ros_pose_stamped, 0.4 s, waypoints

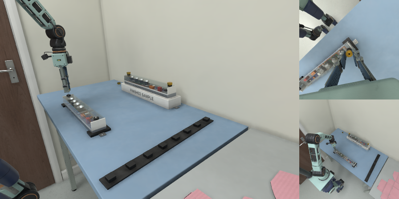R 414 195 101, -1 -1 -100, 41 91 -1, 24. Base. Camera 201 -825 355, 56 75 -34, 79 -61 -4
pose: {position: {x: 0.4143, y: 0.1953, z: 0.1006}, orientation: {x: -0.209, y: -0.978, z: 0.004, w: 0.002}}
gripper: {position: 0.0238}
base: {forward: 0.0000, left: 0.0000, turn_left: 0.000}

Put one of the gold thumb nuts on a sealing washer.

pose: {position: {x: 0.4139, y: 0.1963, z: 0.0916}, orientation: {x: -0.205, y: -0.979, z: 0.001, w: 0.001}}
gripper: {position: 0.0144}
base: {forward: 0.0000, left: -0.0002, turn_left: 0.000}
